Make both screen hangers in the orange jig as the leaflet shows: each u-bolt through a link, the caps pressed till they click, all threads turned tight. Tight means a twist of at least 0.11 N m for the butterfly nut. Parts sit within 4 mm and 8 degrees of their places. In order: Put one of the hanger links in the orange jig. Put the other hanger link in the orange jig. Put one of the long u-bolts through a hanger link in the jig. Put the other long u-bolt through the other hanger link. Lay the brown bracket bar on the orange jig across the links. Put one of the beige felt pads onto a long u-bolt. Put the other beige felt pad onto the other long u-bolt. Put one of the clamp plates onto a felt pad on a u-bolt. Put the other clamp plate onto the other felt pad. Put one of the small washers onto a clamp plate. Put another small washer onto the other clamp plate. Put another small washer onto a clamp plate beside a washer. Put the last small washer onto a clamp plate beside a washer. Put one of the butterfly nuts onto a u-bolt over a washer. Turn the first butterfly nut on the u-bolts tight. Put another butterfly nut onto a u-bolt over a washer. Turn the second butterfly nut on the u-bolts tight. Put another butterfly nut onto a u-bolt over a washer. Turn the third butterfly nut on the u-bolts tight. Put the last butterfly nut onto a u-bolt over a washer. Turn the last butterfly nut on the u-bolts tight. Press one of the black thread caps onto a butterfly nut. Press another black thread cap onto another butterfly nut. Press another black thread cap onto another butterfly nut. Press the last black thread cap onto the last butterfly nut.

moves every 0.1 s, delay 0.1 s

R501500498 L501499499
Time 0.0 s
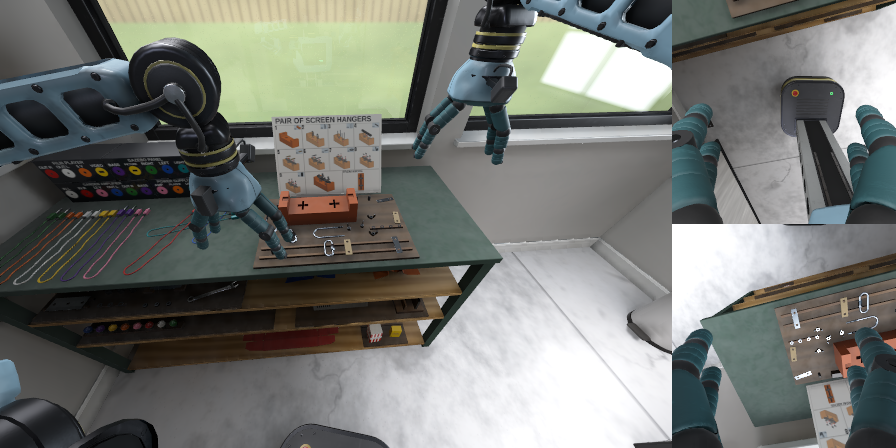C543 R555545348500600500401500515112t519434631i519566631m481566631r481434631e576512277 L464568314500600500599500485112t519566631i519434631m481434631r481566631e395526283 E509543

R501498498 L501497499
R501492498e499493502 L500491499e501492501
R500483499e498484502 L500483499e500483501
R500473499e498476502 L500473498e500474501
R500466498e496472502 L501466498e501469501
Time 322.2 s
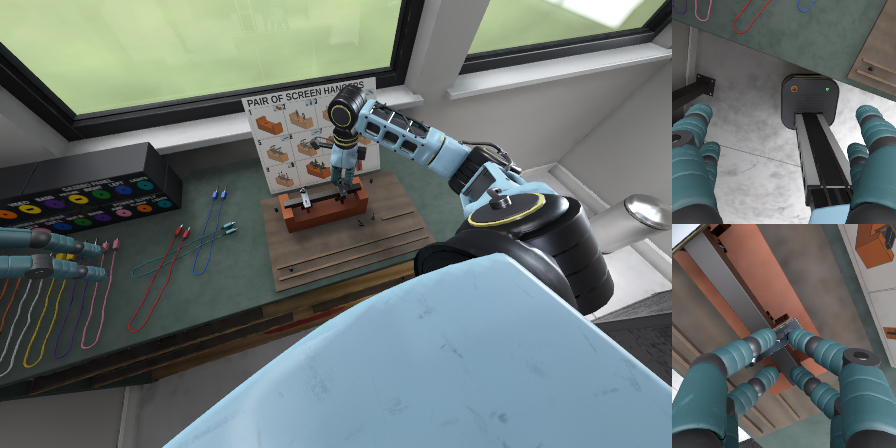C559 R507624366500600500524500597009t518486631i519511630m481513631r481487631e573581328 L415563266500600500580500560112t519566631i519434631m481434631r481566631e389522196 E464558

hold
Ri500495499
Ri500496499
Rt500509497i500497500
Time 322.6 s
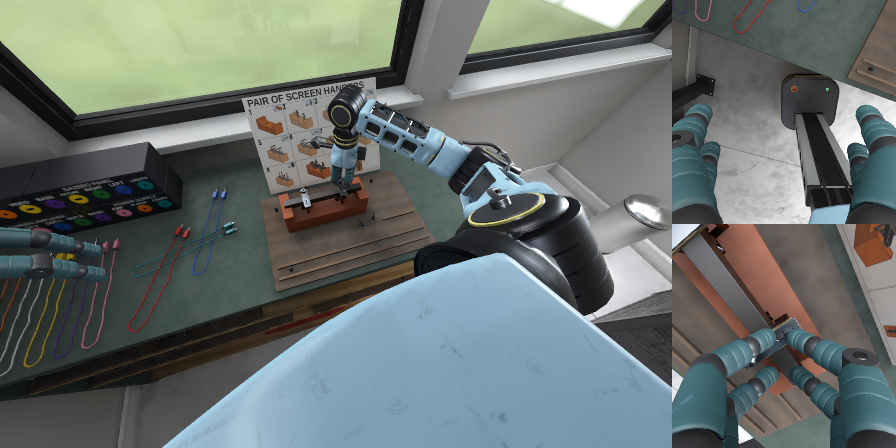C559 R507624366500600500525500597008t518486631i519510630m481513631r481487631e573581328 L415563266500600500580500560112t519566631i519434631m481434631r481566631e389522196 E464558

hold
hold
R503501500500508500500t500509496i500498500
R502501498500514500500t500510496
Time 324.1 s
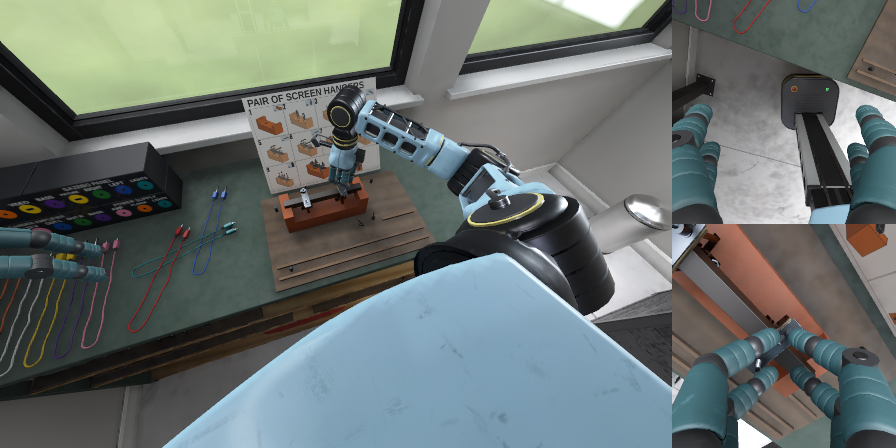C559 R506624365499600500538500593007t519489630i519511630m481514631r481486631e573582327 L415563266500600500580500560112t519566631i519434631m481434631r481566631e389522196 E464558

R504483500t499501499i500506501
R504482500t499500500i500506502
R503485499t500497501
Rt500496502i500500501
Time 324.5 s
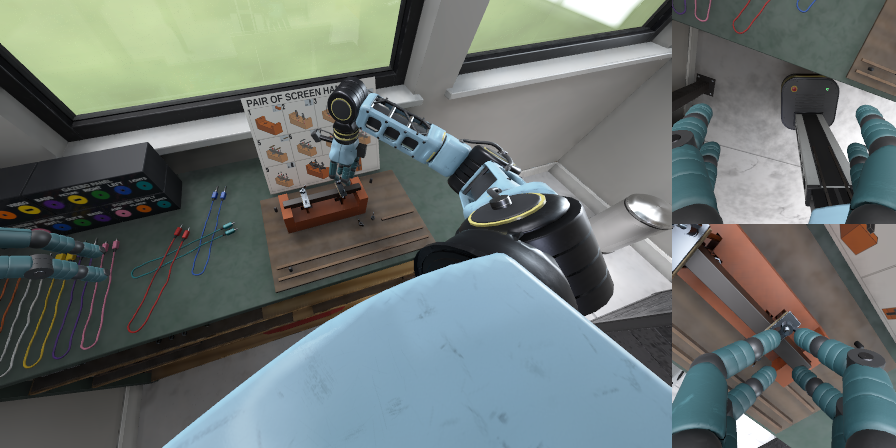C559 R506619365499600500538500592012t518489630i519517632m481515631r481485631e572581328 L415563266500600500580500559112t519566631i519434631m481434631r481566631e388522196 E464558

Rt500496501i500498499
Ri500498499
R500499500500501500500
hold
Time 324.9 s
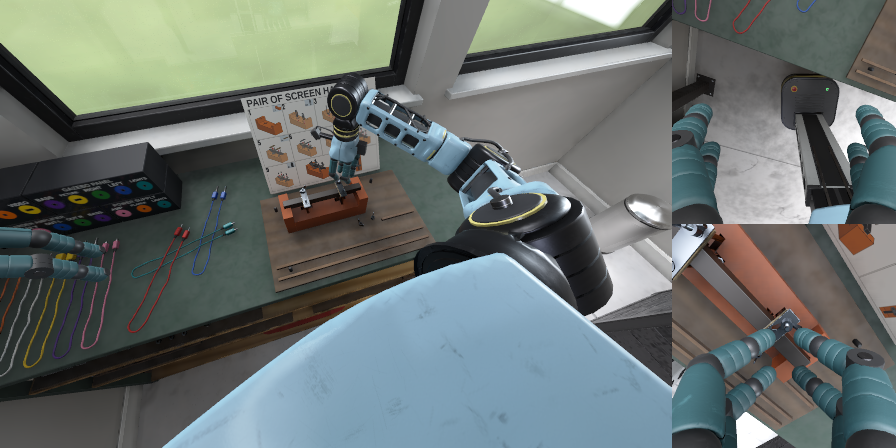C559 R506619365500600500538500592014t518485631i519515631m481515631r481485631e572581328 L415563266500600500580500560112t519566631i519434631m481434631r481566631e389522196 E464558

R501499499
R501499499500500500500
R500500499500498500500
R500500500500492500500
R500500502500484500500
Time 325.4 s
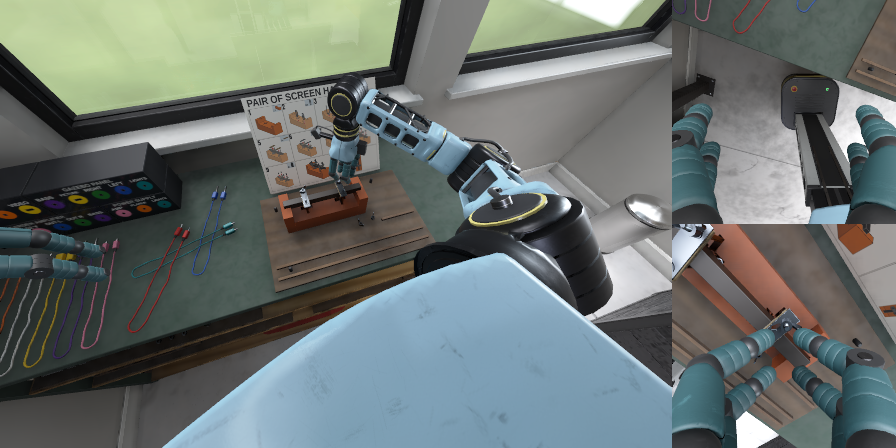C559 R506619365500600500538500593014t518485631i519515631m481515631r481485631e572581328 L415563266500600500580500560112t519566631i519434631m481434631r481566631e389522196 E464558

R500500504500470500500
R500501506500457500500
R499501508500445500500
R499501509500439500500
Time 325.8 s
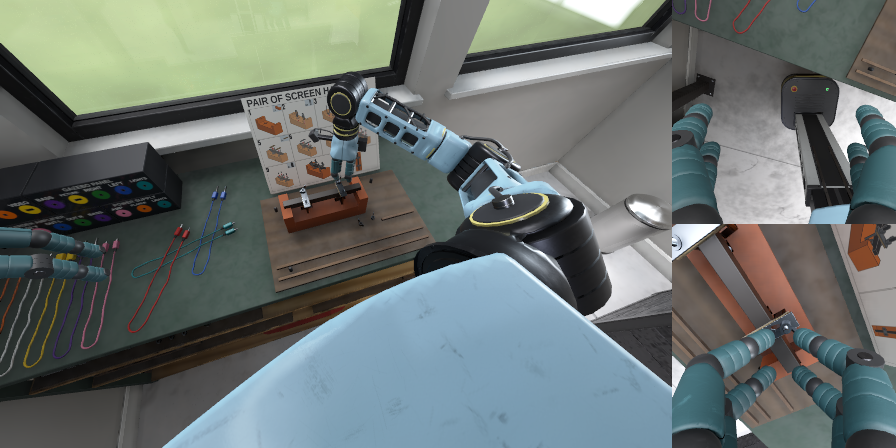C559 R506619367500600500507500600014t518485631i519515631m481515631r481485631e571579329 L415563266500600500580500560112t519566631i519434631m481434631r481566631e389522196 E464558

R499501509500439499500
R499502508501443500500
R499506506501454500500
R500509504501466500500
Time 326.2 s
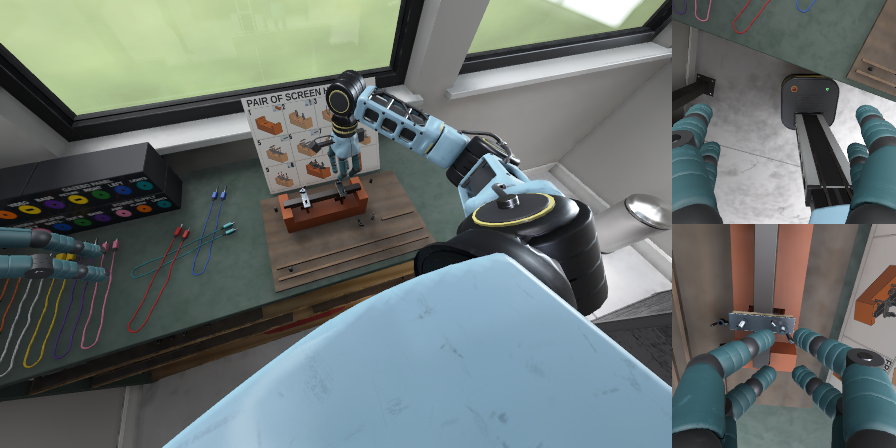C559 R506620370500600500446500584014t518485631i519515631m481515631r481485631e570577330 L415563266500600500580500560112t519566631i519434631m481434631r481566631e389522196 E464558

R500513502500478500500
R500514501500488500500
R500511500500494500500
hold
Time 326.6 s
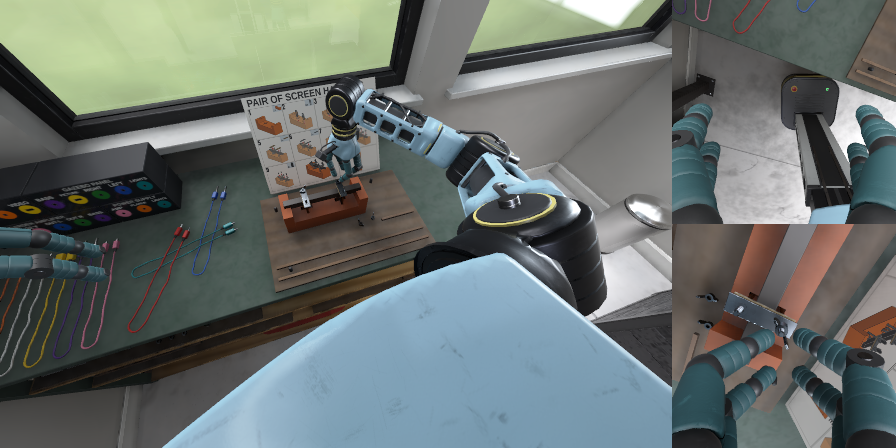C559 R506624371500600500427500569014t518485631i519515631m481515631r481485631e570578330 L415563266500600500580500560112t519566631i519434631m481434631r481566631e389522196 E464558

hold
hold
hold
R502499497500512500500
R503500496500522500500t500503499i500494498m500495498r500506498
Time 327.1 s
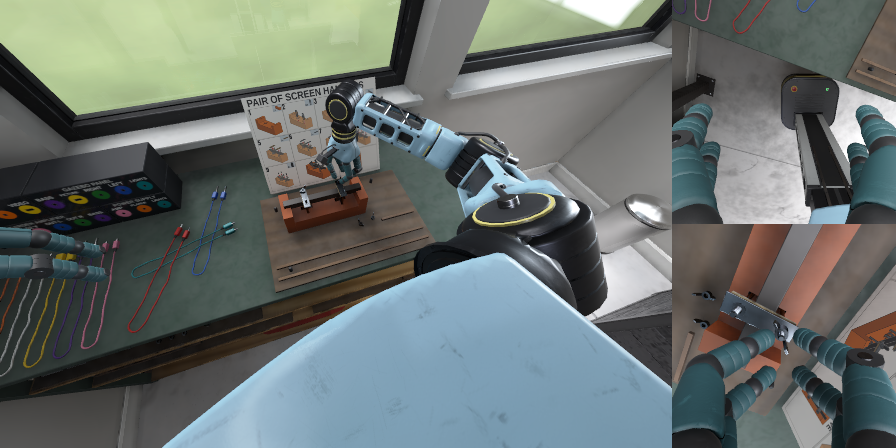C559 R506625371500600500426500568014t518485631i519515631m481515631r481485631e570578330 L415563266500600500580500560112t519566631i519434631m481434631r481566631e389522196 E464558

R503500495500527500500t500502500i500498500m500498500r500502500
R503500495500526500500t500503499i500493498m500494498r500506498
R503500495500523500500t500507497i500488495m500488495r500512495
R502499496500521500500t500501500i500497500m500498500r500502500
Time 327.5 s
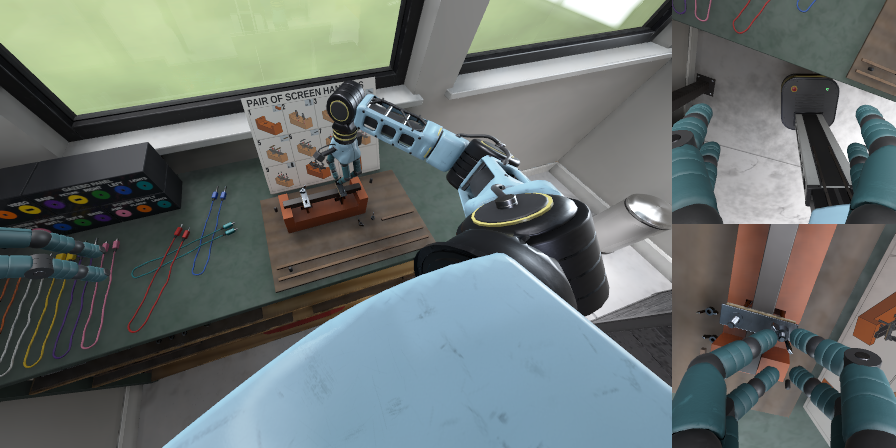C559 R506625370500600500444500583009t518487630i519512630m481512630r481488630e571579329 L415563266500600500580500560112t519566631i519434631m481434631r481566631e389522196 E464558

R502499496500519500500t500504499i500494498m500494498r500506498
R502499496500519500500i500497499m500498499r500503499
R502500496500519500500i500495498m500496498r500505498
R501500496500520500500t501502500i500497499m500498500r500502500
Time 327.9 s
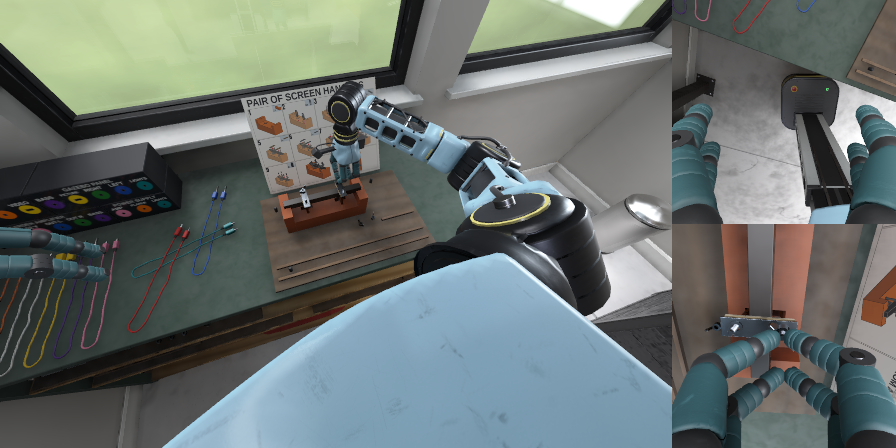C559 R507625369500600500466500594002t518490629i519508629m481507628r481493629e572580329 L415563266500600500580500560112t519566631i519434631m481434631r481566631e389522196 E464558

R501500496500520500500t501501501i500499500m500500501r500500501e501500500
R501500496500519500500t501500500i500500501m500501501r500499501
R501500496500519500500t501500500m500501501r500499501
R501500496500519500500t501500500i500502501m500502501r500497501
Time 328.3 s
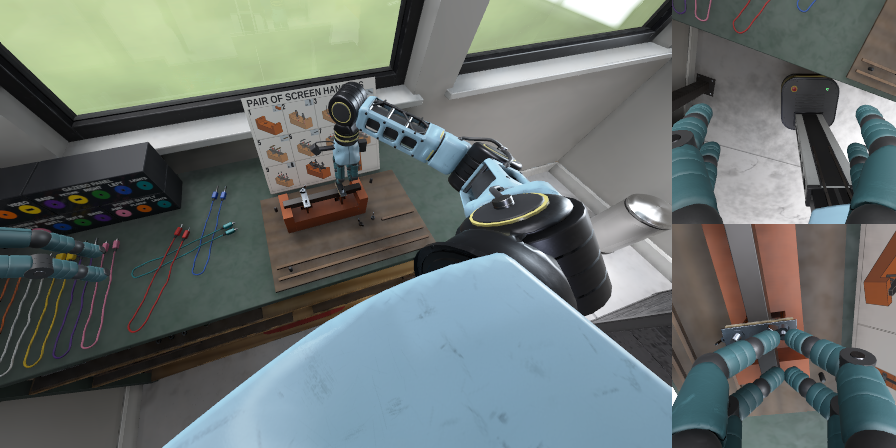C559 R507624368500600500486500599004t518489630i519509630m481508629r481493630e572580329 L415563266500600500580500560112t519566631i519434631m481434631r481566631e389522196 E464558

R501500500500495500500i500501500
hold
Rr500499500
hold
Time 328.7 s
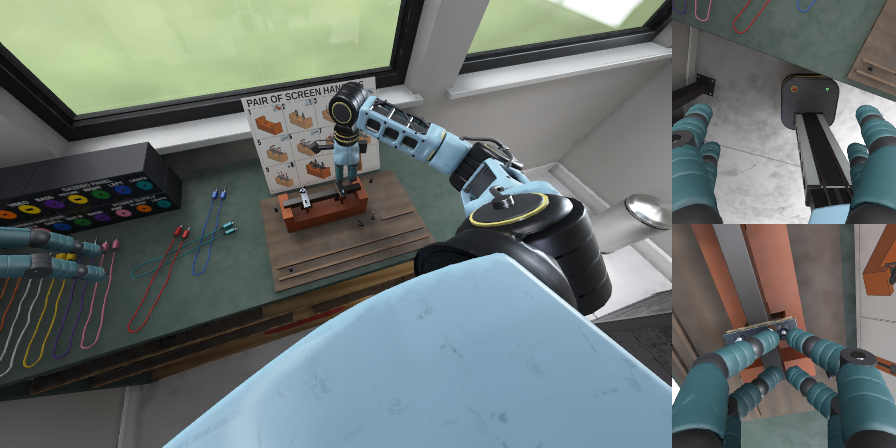C559 R507624368500600500486500599004t518489631i519509630m481509630r481490630e572579329 L415563266500600500580500559112t519566631i519434631m481434631r481566631e389521196 E464558

hold
R500500498500504500500t501499501i500503501m500503501r500498501
R500500498500508500500
R500501498500508500500t501499500r500498500
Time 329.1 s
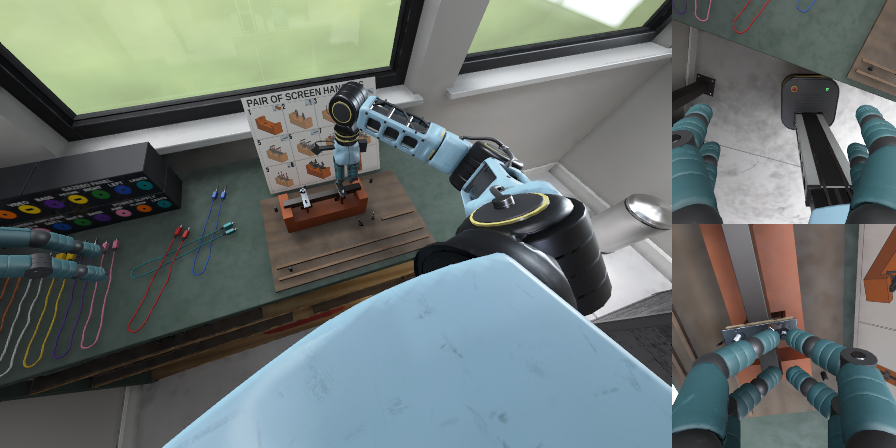C559 R507624368500600500486500599005t518489631i519510630m481510631r481490631e572580329 L415563266500600500580500559112t519566631i519434631m481434631r481566631e389521196 E464558

Ri500500501m500499500r500501500
hold
R500500499
hold
